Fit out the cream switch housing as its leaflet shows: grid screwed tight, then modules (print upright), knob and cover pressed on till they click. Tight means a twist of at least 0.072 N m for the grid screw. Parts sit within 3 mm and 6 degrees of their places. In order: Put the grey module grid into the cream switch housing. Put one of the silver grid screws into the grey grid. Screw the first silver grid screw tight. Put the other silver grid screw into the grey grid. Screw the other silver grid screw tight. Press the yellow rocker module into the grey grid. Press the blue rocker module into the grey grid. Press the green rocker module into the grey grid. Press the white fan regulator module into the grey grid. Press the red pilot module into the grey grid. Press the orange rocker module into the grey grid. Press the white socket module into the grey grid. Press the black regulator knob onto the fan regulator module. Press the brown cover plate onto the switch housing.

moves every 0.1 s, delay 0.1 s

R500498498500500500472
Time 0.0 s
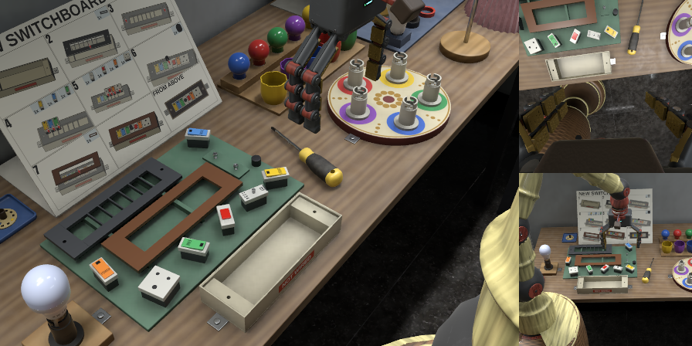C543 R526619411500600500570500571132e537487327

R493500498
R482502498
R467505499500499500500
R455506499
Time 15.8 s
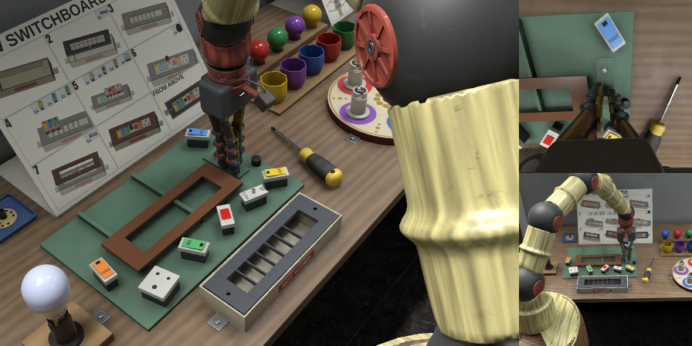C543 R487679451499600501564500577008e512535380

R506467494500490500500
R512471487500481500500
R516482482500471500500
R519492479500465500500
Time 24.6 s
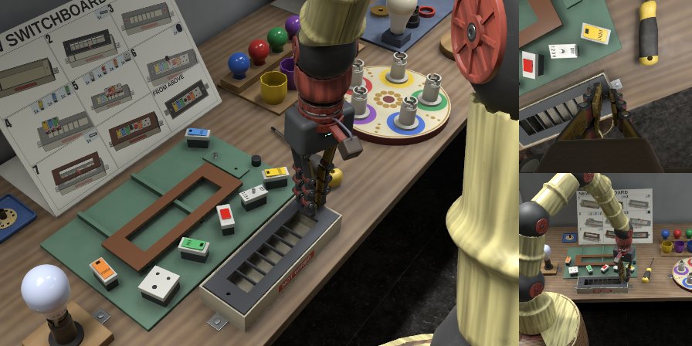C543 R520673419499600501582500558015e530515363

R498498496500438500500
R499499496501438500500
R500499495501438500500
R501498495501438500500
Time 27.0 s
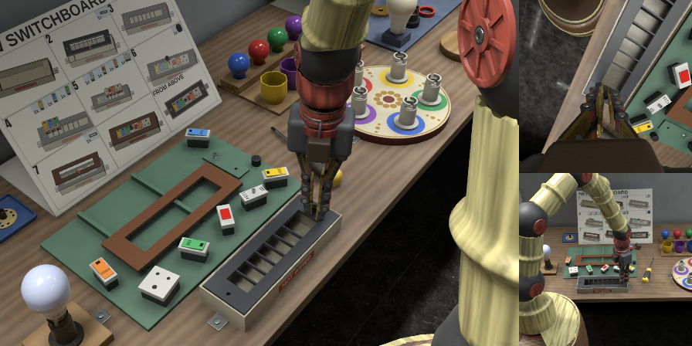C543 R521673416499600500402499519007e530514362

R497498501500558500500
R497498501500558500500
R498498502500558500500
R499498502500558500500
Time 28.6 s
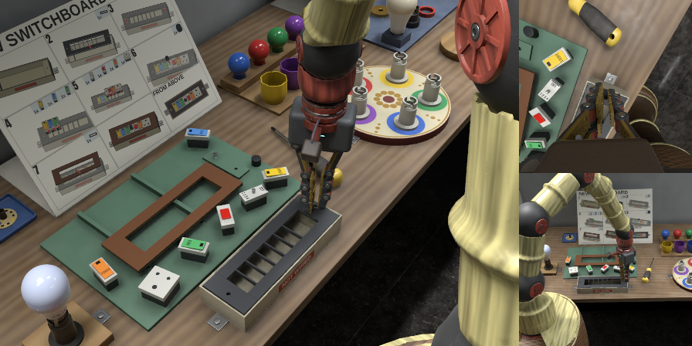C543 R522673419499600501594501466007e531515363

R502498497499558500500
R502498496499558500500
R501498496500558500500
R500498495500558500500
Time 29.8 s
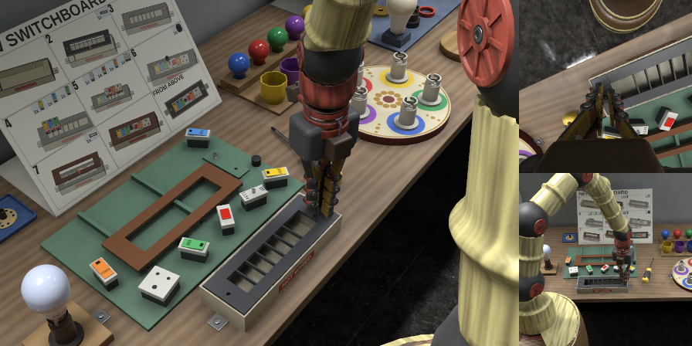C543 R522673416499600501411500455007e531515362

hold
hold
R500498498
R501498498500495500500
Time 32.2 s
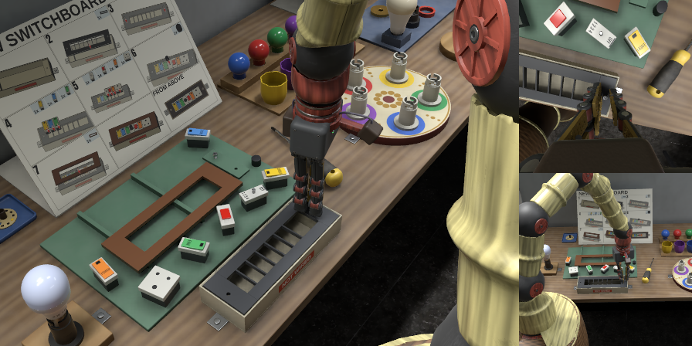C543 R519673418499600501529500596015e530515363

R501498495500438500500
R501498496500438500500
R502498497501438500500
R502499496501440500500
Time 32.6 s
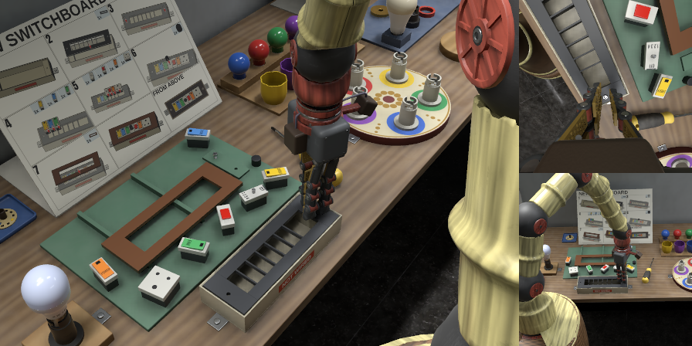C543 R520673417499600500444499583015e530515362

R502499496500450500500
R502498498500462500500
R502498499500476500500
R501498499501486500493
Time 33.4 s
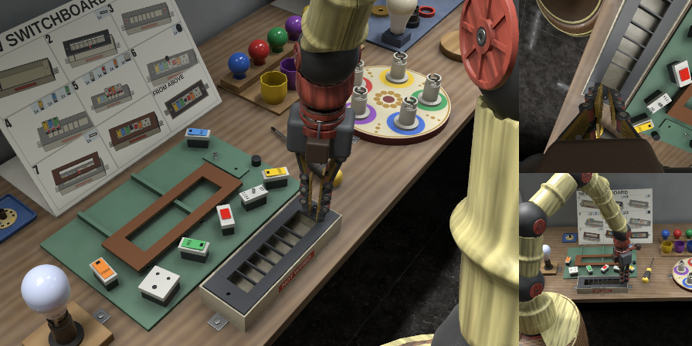C543 R521673416499600500402499518009e530515361

R500498500500500500497
hold
hold
hold
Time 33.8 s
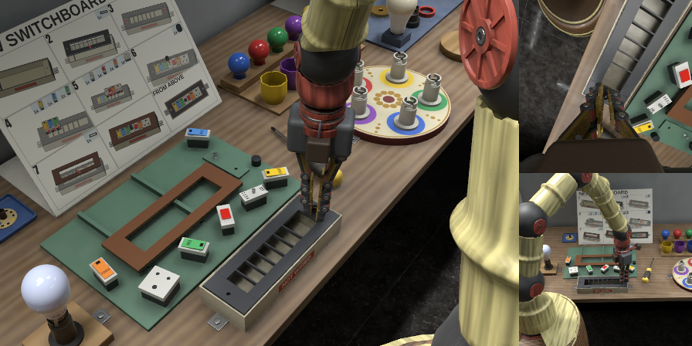C543 R521673416499600500402499518008e530515362

R499498500501523500500
R498498500501546500500
R497498501500558500500
R498498502500558500500
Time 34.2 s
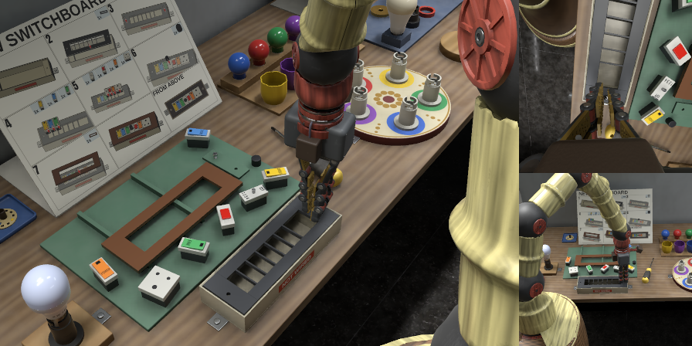C543 R520673416499600501417499556007e530515362

R498498502500558500500
R499498502500558500500
R500498503500559500500
R500498503500558500500
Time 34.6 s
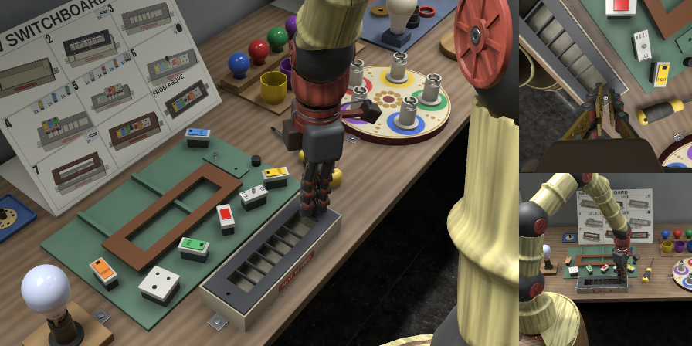C543 R519673418499600500485500599007e530515362

R501498502500558500500
R502498502500558500500
R502498502500558500500
R503498501500558500500
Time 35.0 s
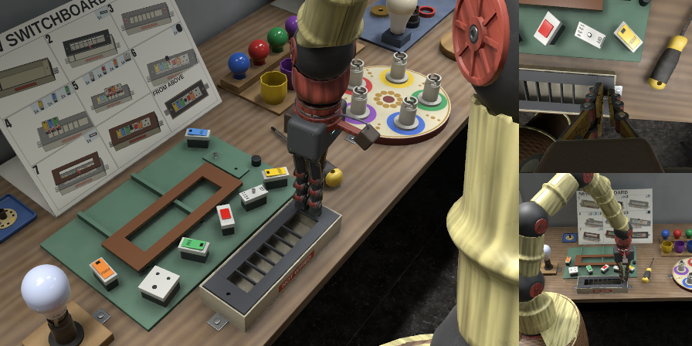C543 R520673419499600500563500578007e530516363

R503498500500558500500
R503498500500558500500
R503498499500558499500
R503498498500559499500
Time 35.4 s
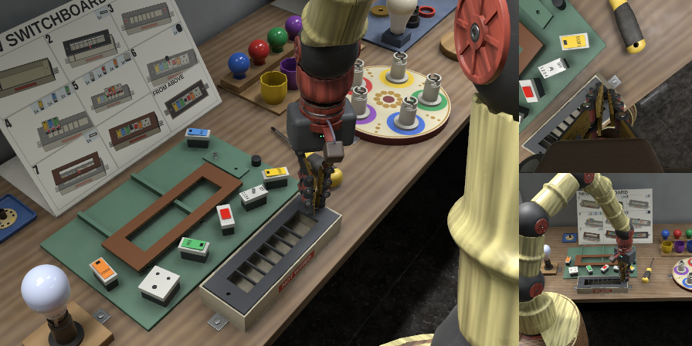C543 R521673420499600500600501506007e531516363

R503498498500559500500
R503498497500558500500
R502498497500558500500
R502498496500558500500
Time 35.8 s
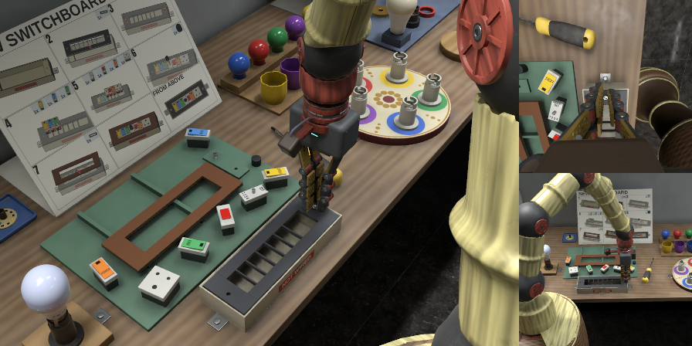C543 R522673419500600501572501430007e531516363

R501498496500558501500
R500498496500558501500
R500498496499559500500
R499498496499559500500
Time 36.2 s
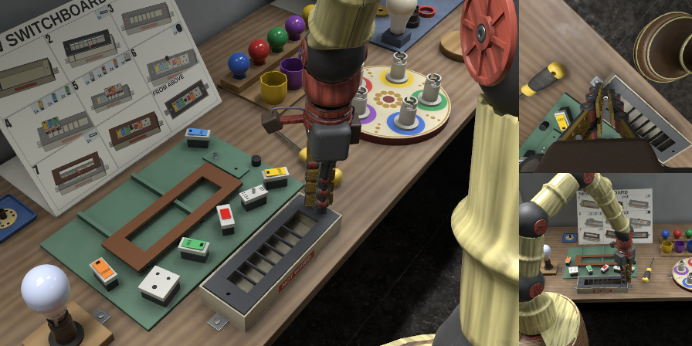C543 R523673418499600501497501400007e532515362

R498498496500558500500
R498498496500556500500
R497498497500550500500
R498498498500540500507
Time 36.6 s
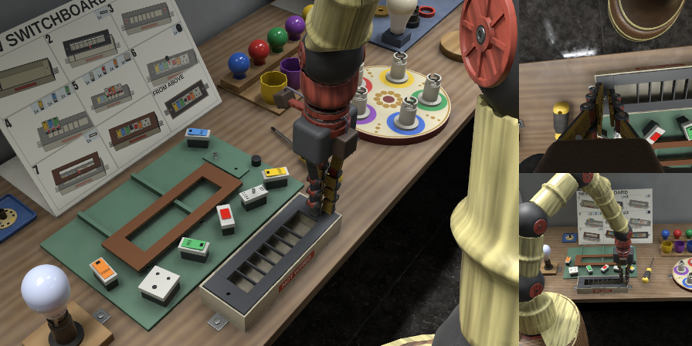C543 R522673417500600501425500433007e531515362

R498498499500523501500
R499497499500509501500
hold
R501498498500496500500
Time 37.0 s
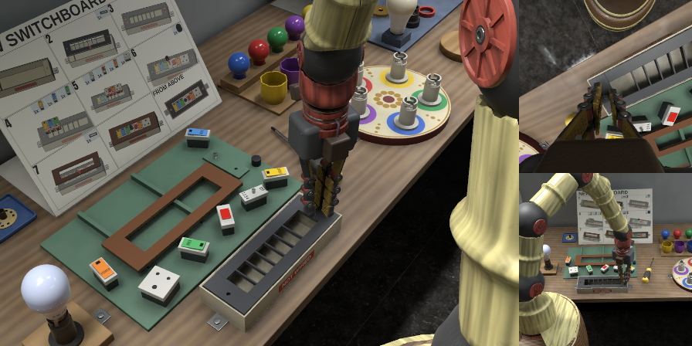C543 R522673417499600501409499458015e531515362

R501498499500475500500
R502498500501453500500
R502498502501440500500
R502499502500438500500
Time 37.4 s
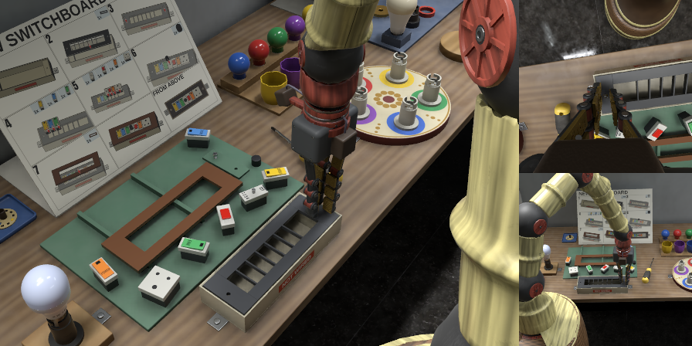C543 R522673417499600501436500423015e531515362

R501499502500438500500
R501499502501438500500
R500498502501438500500
R499498501501438500500
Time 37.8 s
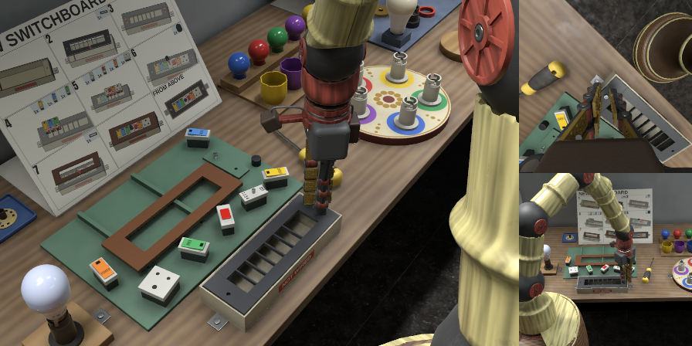C543 R523673418499600501519501402015e532515362

R498498501500438500500
R498498501500438500500
R497498501501438500500
R497499500501438500500
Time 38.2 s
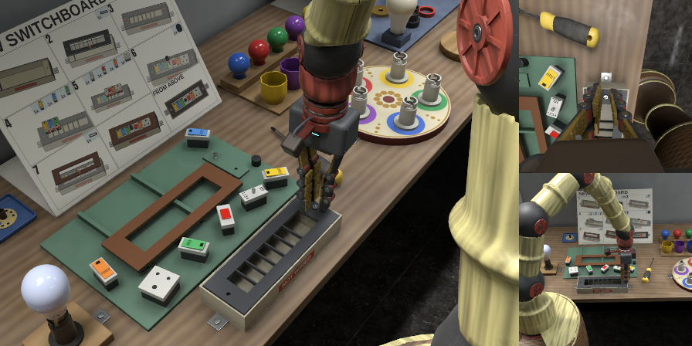C543 R522673419499600500588501453015e531516363

R497499499500438500500
R497498498500438500500
R497498498501438500500
R497498497501438500500
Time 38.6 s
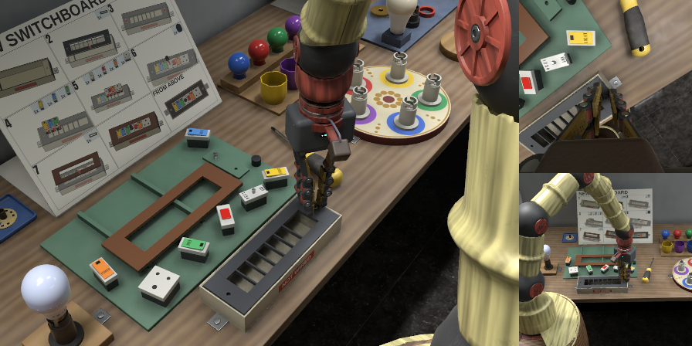C543 R521673419499600500592501538015e531516363

R497498496501438500500
R498498496500438500500
R499498495500438500500
R500498496501438500500
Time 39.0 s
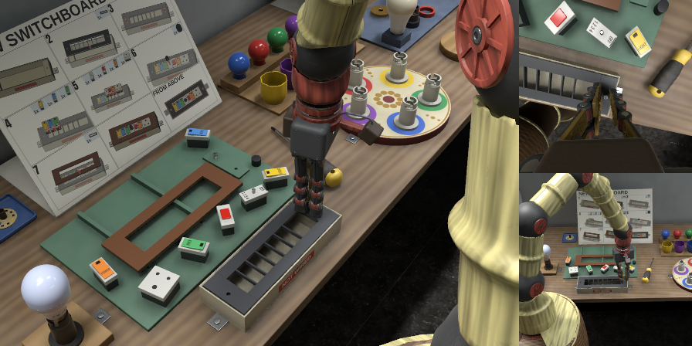C543 R520673418499600500529500596015e530516362

R501498496501438500500
R501498496501438500500
R502498496501439500500
R502499496500440500500
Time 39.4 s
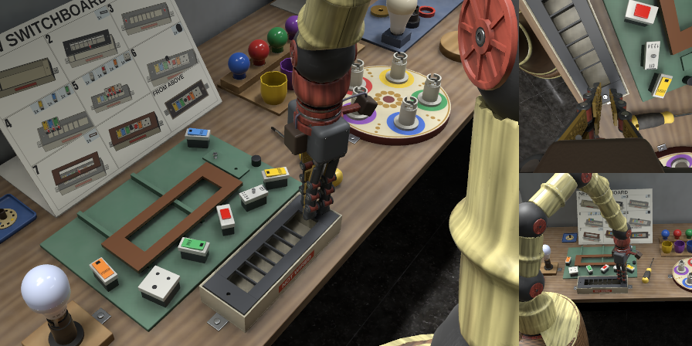C543 R520673417499600501444499583015e530515361

R502499497500450500500
R502499498500462500500
R501499498501476500500
R501499498501485500493
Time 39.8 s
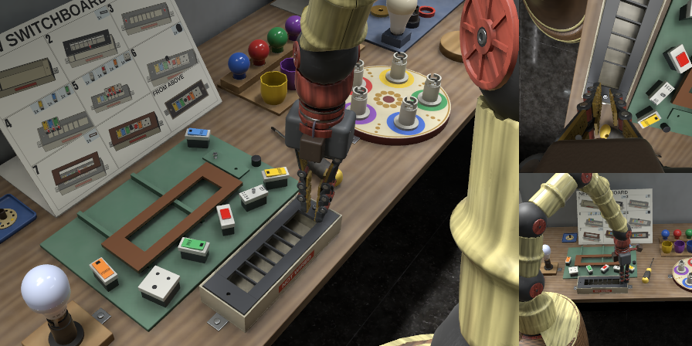C543 R521673417499600500405499532015e530515361

R501498498500490500500
R501498498500492500500
R500498499500495500500
hold
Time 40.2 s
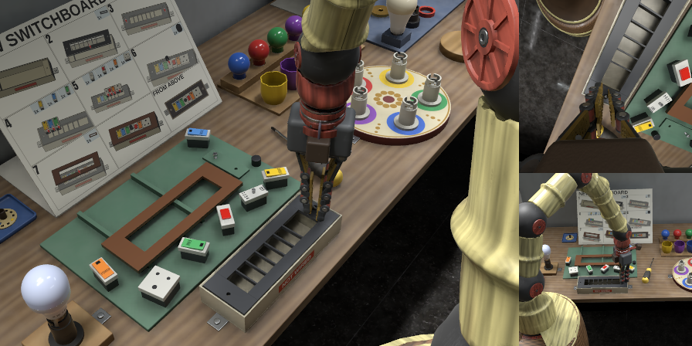C543 R521673416499600501402499518009e531515361

R500499499500500500497
hold
hold
hold
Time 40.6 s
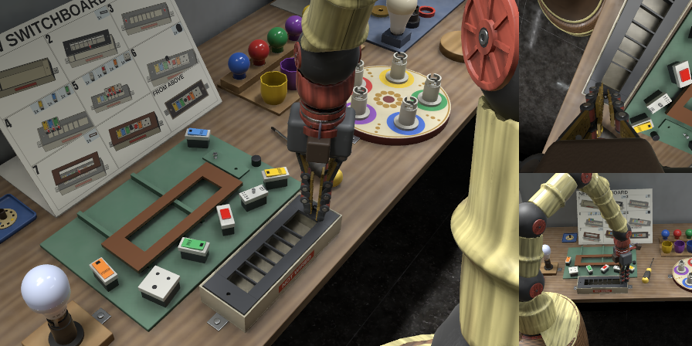C543 R521673416499600501402499518008e531515361

R499499499500523500500
R497499499500546500500
R497499500500557500500
R497499501500558500500
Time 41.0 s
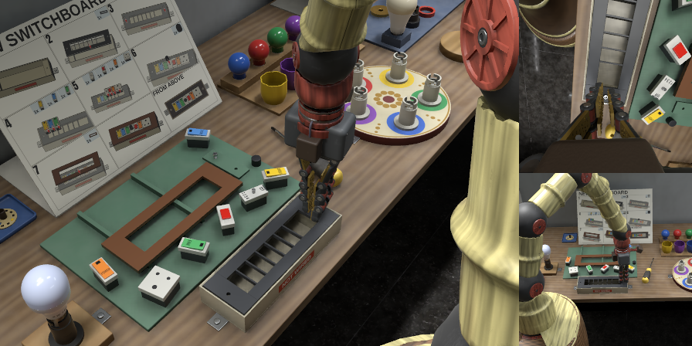C543 R520673417499600501417499556007e530515361

R498499501500558500500
R498499501500558500500
R499499502500559501500
R500499502500559501500
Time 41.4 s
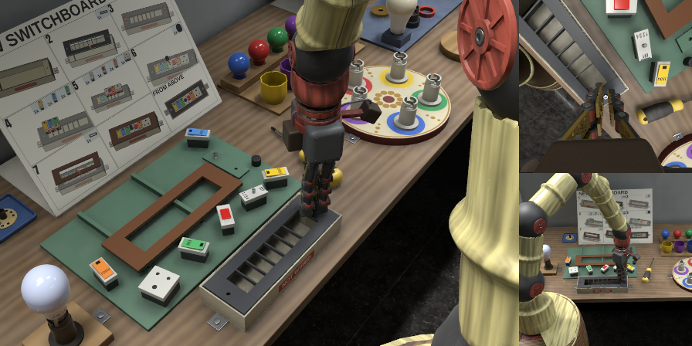C543 R520673418500600501485499599007e530516362

R500499502500558501500
R501499502500558500500
R501499502500558500500
R502499501500558500500
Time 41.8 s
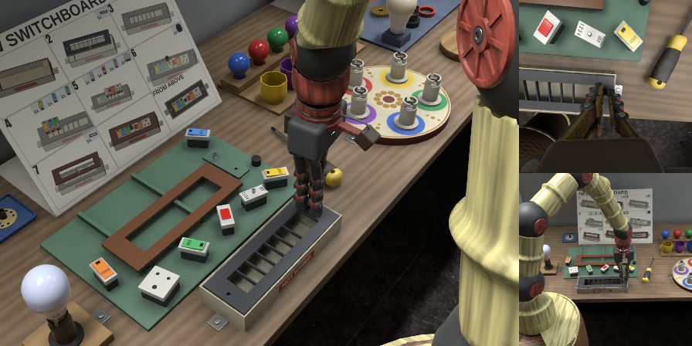C543 R520673419500600500563500578007e530516362

R502499501500558500500
R502499500500559500500
R503498500500559500500
R503498499500558500500
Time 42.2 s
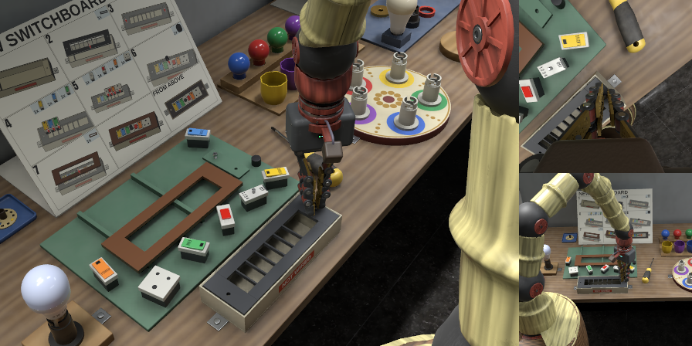C543 R521673419500600500600500506007e530516363

R503498498500558500500
R502498498501558500500
R502498497501558500500
R502498497500558500500
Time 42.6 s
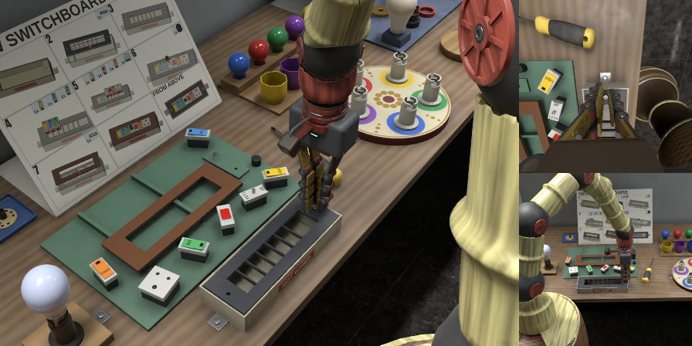C543 R522673419499600500572501430007e531516363

R501498497500558500500
R501498496500558500500
R500498496500558500500
R500498496500558500500
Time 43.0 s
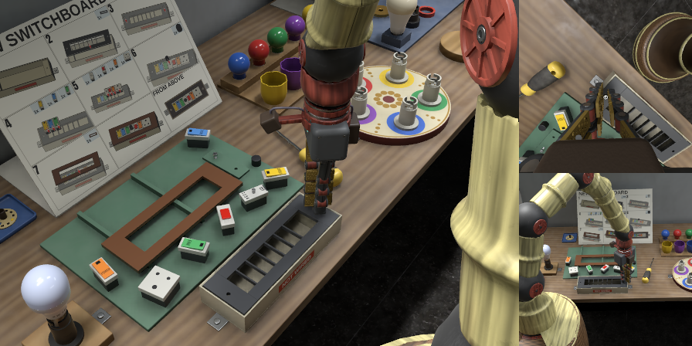C543 R523673418499600501497501400007e531516362

R499498496500558500500
R498498496500557500500
R498498497500550500500
R498498497500540500507
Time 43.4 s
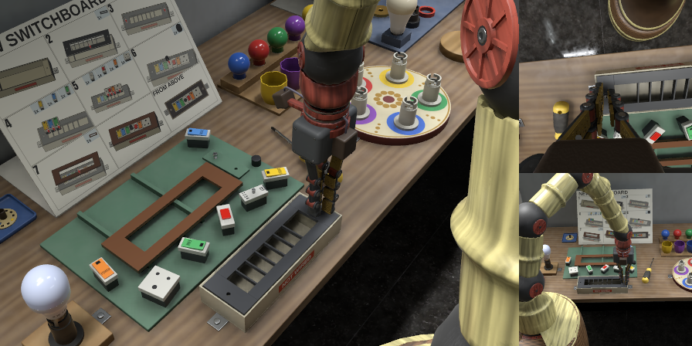C543 R522674417500600501425500433007e531515362

R499498498500524501500
hold
hold
hold
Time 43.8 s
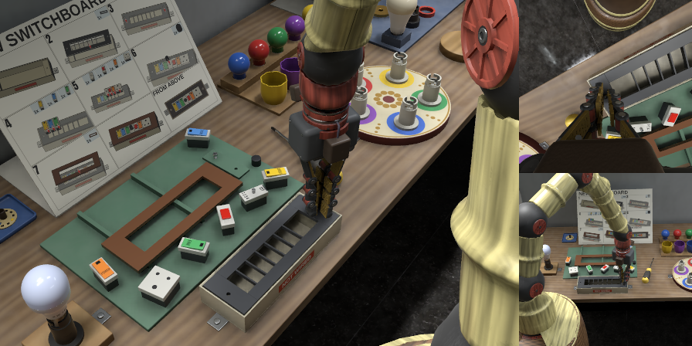C543 R522674416499600501410499457007e531515361

hold
hold
hold
hold
hold
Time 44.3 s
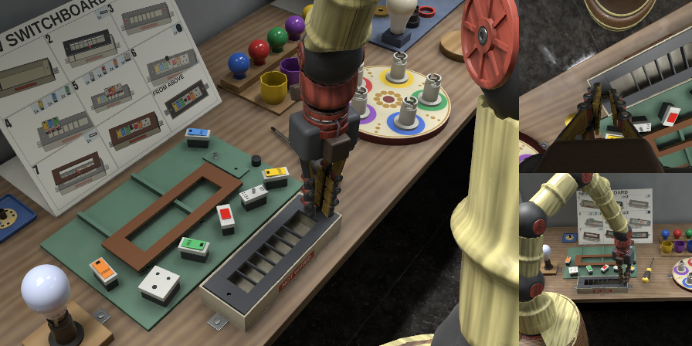C543 R522673416499600501410499457015e531515361

R500498499500496500500
R501498500500476500500
R501498501500454500500
R501498502501441500500
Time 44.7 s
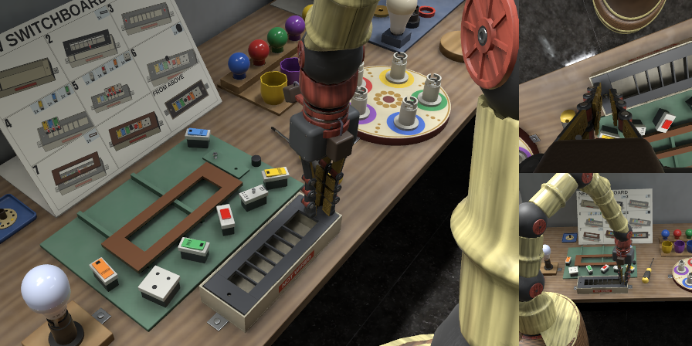C543 R522673417499600501421499438015e531515361

R500498502501439500500
R499498501501439500500
R498498500500439500500
R498498499500438500500
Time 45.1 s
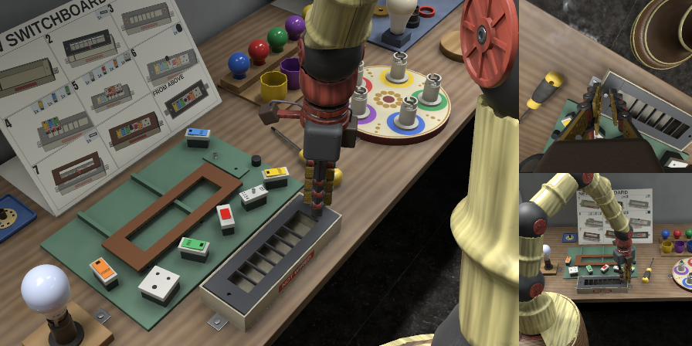C543 R522673418499600501496501400015e531515362

R498498499501438500500
R499498499501439500500
R499498498501439500500
R500499497500439500500
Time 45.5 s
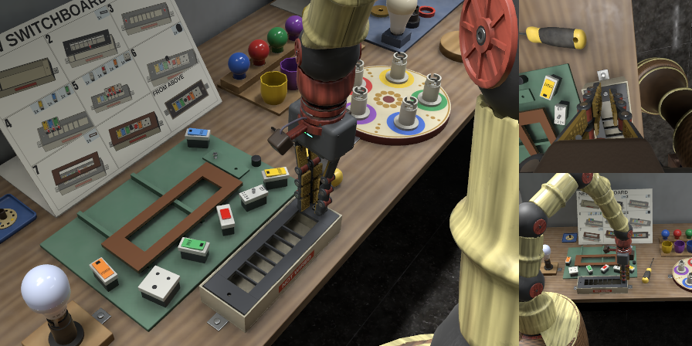C543 R521673418499600501574501433015e531515362

R500499497500438500500
R501498497501438500500
R501498497501439500500
R502498498500439500500
